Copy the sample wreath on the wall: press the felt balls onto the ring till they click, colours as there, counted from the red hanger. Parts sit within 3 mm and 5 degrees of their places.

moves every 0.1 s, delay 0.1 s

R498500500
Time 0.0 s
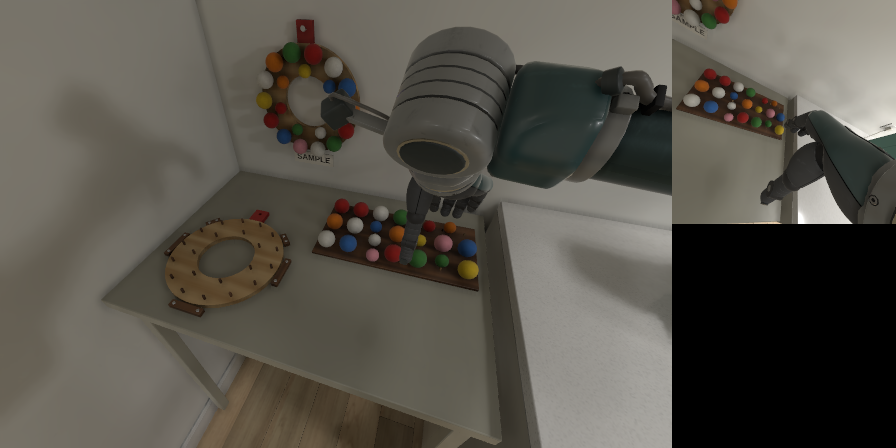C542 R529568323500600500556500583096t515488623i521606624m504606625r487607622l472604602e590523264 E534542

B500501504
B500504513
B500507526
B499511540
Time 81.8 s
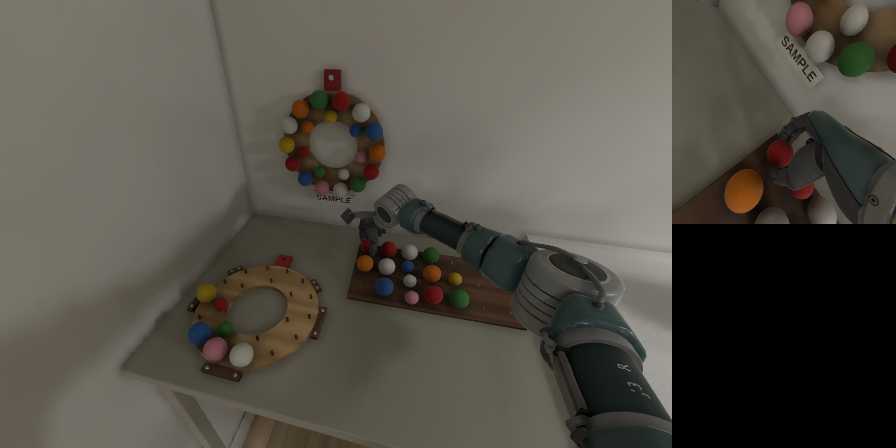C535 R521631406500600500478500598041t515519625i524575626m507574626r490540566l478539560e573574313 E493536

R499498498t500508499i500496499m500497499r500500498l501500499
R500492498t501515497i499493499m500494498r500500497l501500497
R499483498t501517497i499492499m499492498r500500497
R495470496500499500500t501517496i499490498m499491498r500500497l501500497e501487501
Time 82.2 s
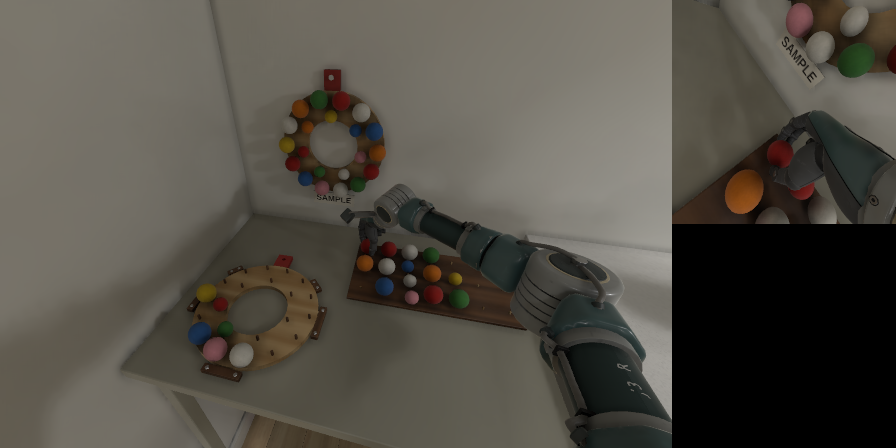C535 R521631406500600500478500598037t515521624i524572625m507573625r490540565l479539558e573573313 E493536

R488464492500497500500t501517496m500490498r500500497e501482502
R479468487500493500500r500500497l501501498
R469480481500489500500t501516496i499491498m500491497r500500497l500500498
R459489477500487500500t501515497i499492499m499492498l500500498
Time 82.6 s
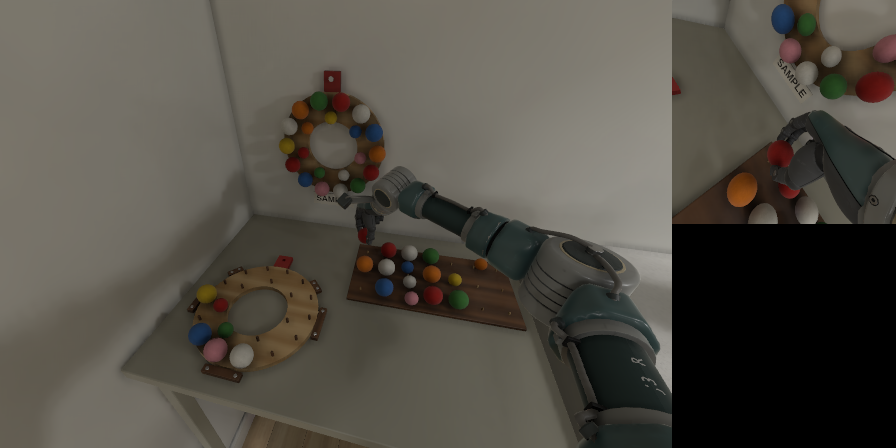C535 R517619404500600500474500597036t515521624i524572625m507572626r490540561l479539555e574568313 E493536

R453495473499487500500t501514498i499493499m499493498r500501497l500500498
R450498470499487500500l500501498
R450499470500488500500t501512498i499494499m500494498r500501498e487500505
R449500470500488500500t501509498i499495499m500495499r500501498l500501499e484498506
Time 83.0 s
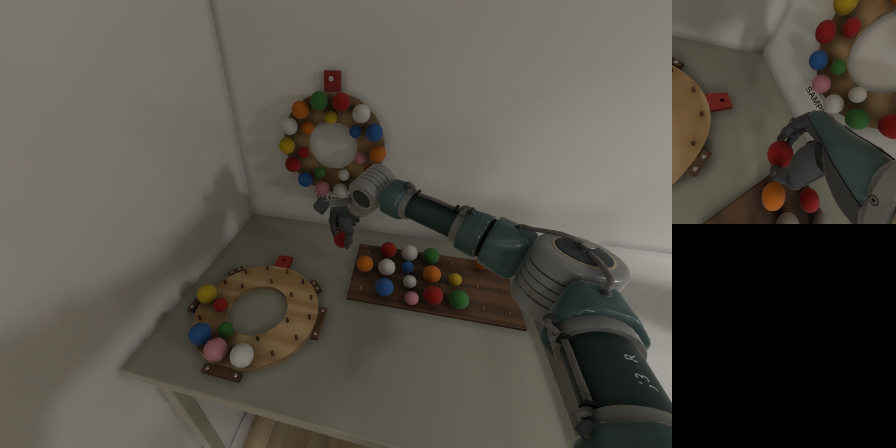C535 R500616394500600500457500590036t515521625i524571626m506572625r490541558l479540553e571568314 E493536

R449499470500487500500t501507499i500496499m500497499l500501499
R449500470500487500500t501506499i500497499r499501500l500501500
R450499471500487500500r499500502l500500501
R450500471500487500500t501509498i499496499m500496499
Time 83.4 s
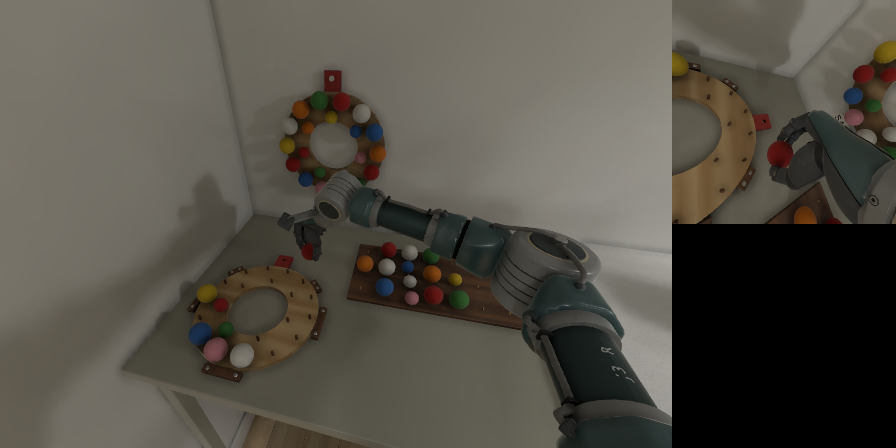C535 R480616382500600500442500581037t515520625i524572625m506572625r490542556l478541551e565568317 E493536

R450499470500487501500t501513497i499494499m500494498r500501500
R450500470500488501500t501516497i499492499m500493498l500500499e471499506
R450500470500488500500t501518496i499491498m500492497r500501498e469498505
R450499471500487500500l500501499
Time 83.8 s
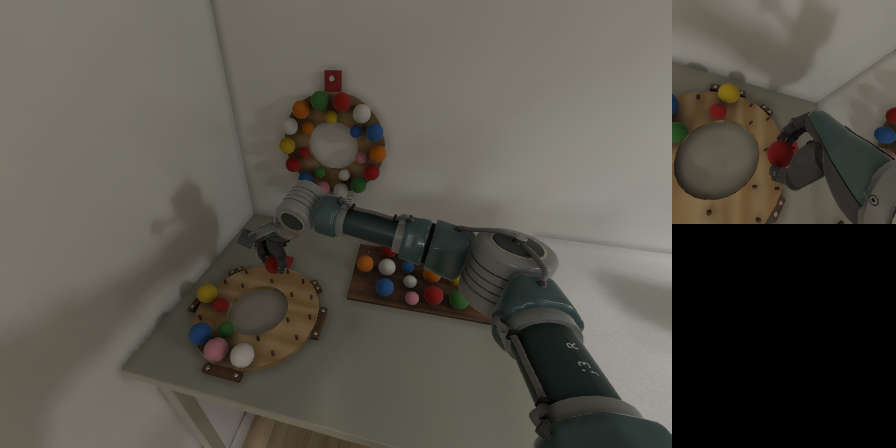C535 R461616371500600500428500570036t516521624i523572625m506572625r490543557l478541552e554569319 E493536

R450500471500487500500t501517497m500492498
R450500471500487500500
R451501470500488500500
R456502473500488500500t500516497i499492499
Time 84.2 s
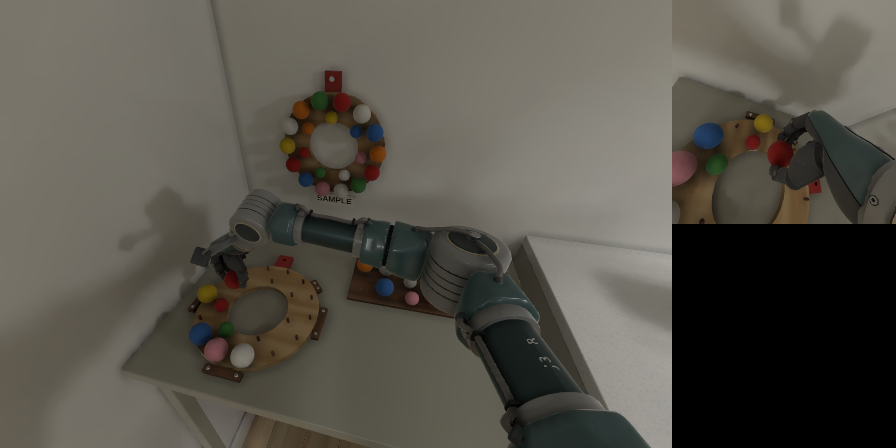C535 R441616359500600500417500556036t516521624i523571625m506572625r490543556l478542551e540569320 E493536

R463504478500488500500t500513497i499493499m500494498e470501497
R473507484500489501500t500511498i500494499m500495499
R482508489500492501500t500509498i500495499m500496499
R491507494500496500500t500508499i500496499l501500500
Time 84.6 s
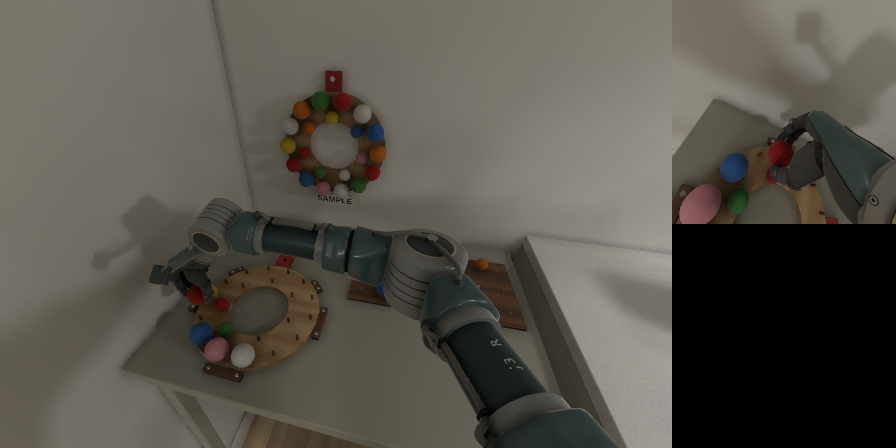C535 R426618350500600500409500542036t515521624i524571626m506572625r490543556l478542551e529570319 E493536

R497502497t500507499i499497499m500496499r500500501
Rt501508499l501499501
Rt501511498i499495499
Rt501514497i499494499m500494498
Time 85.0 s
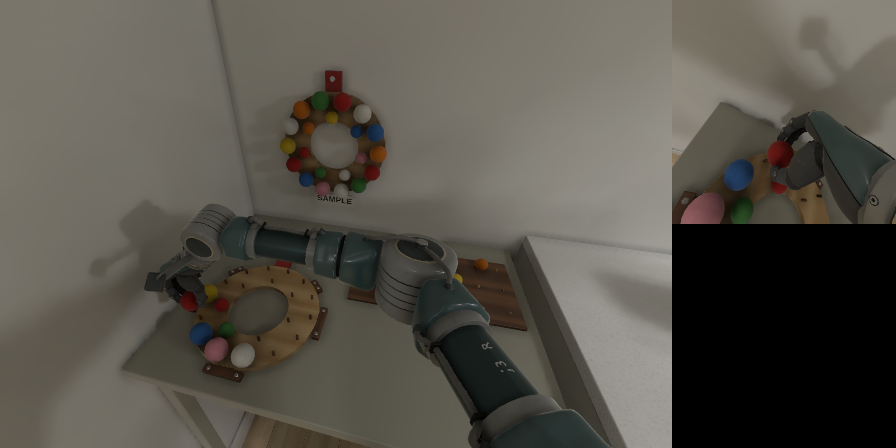C535 R424620349500600500408500538037t515520624i524572625m506572625r490543557l478542551e526571319 E493536

Rt501515497i499493499m500493498r500500499l500501499
hold
R500500499
hold
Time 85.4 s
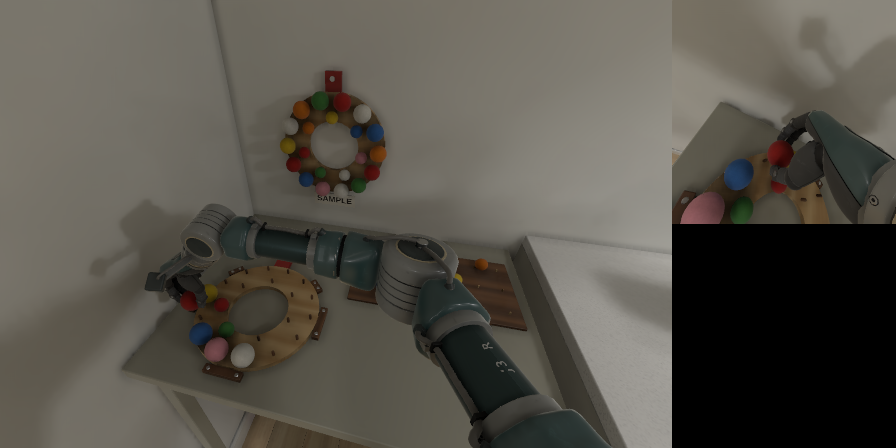C535 R424620349500600500408500538036t515521624i523572626m506572625r490543556l478542551e526571319 E493536

Rt501513498
R500500499
Rt501512498i499494499m500494498
Rt501511498
R501504499t501509498i500495499m500495498
R502513499i500496499m500496499
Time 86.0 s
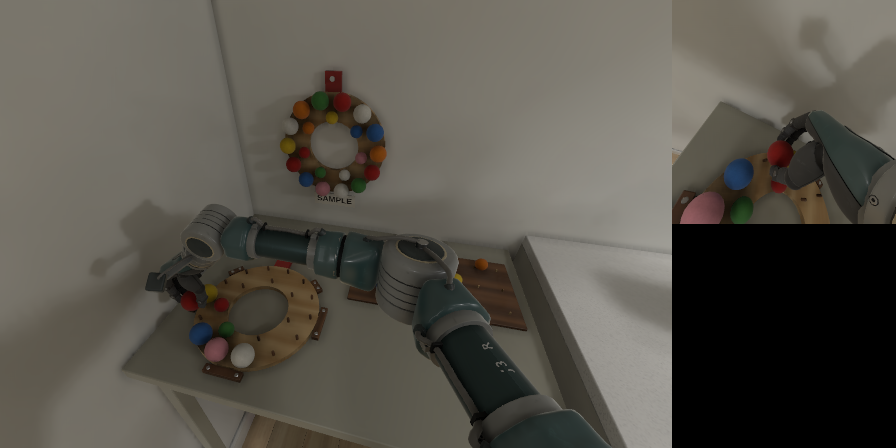C535 R424620349500600500408500538036t515521624i523572626m506572625r490543556l478542551e527571319 E493536

R502518499
R501518499t501514498i499494499m500494499
R500514499t501518496i499491498m500491497
R500513498t501519496
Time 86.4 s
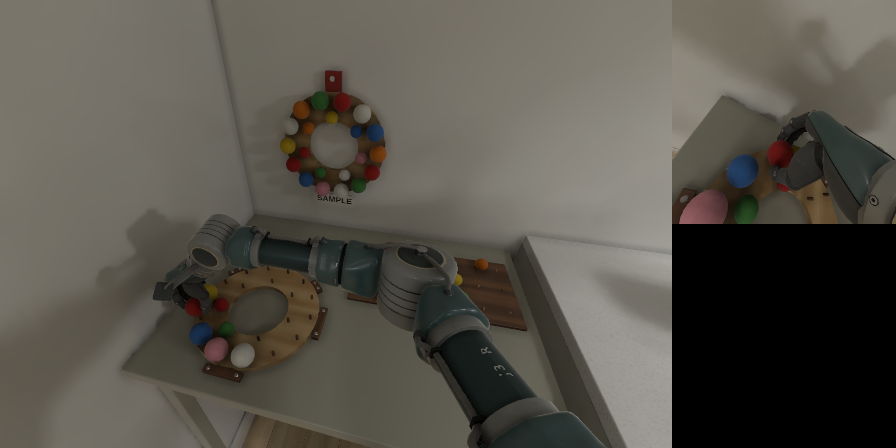C535 R424626349500600500408500538037t515521624i524572625m506572625r490543556l478542551e527575318 E493536

R499512498t503530491i498485496m499485495l501499501
R500513499t505543482i497477493m499478491
R500513499t505544481
R501512499t505544481i498477493m499477491l500501500
